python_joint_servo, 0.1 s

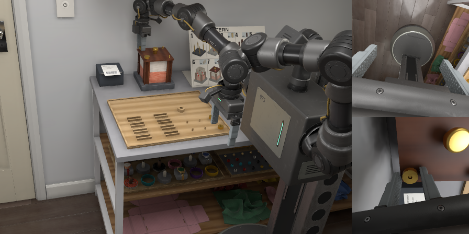R joints -40 125 -50 37 25 78 -55, 351 -854 175, 0 0 -100, -19 98 0, 33. L joints 161 15 -122 117 -45 56 -165, 370 112 307, 0 0 -100, 0 -100 0, 110. Torso joints 569. Base. Camera 896 1040 982, -32 -79 -52, -94 33 8
right.servo_j([-0.689, 2.182, -0.881, 0.653, 0.442, 1.358, -0.952])
right.gripper.move(0.033)
left.servo_j([2.818, 0.253, -2.136, 2.039, -0.794, 0.984, -2.873])
left.gripper.move(0.110)
torso.move(0.569)
base.move(0.000, 0.000, 0.000)

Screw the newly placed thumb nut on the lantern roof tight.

right.servo_j([-0.723, 2.134, -0.872, 0.550, 0.646, 1.401, -1.258])
right.gripper.move(0.039)
left.servo_j([2.819, 0.253, -2.136, 2.039, -0.794, 0.984, -2.872])
